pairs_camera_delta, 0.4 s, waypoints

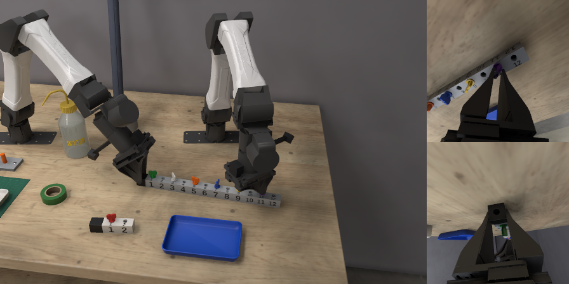R -196 94 1076, 58 74 34, 22 -55 81, 25. L 121 117 1007, -1 83 56, 54 47 -69, 12. Camera 710, 1 -82 -57

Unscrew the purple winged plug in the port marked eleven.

R: position x=+0 y=+0 z=+0 grip=-10 | L: position x=+2 y=+1 z=-1 rotation rx=+0.2 ry=-41.1 rz=-28.0 grip=-12
